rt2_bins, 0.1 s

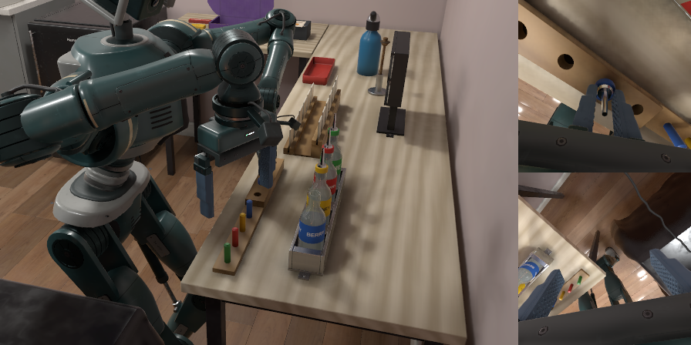R 402 -388 344, 0 0 -100, -50 -86 0, 110. L 304 166 58, 0 0 -100, 41 -91 0, 20. Base. Camera 604 -1051 773, -22 84 -49, 97 26 2

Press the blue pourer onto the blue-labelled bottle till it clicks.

0 128 128 128 128 128 128 0 128 128 128 128 128 128 254 128 128 128
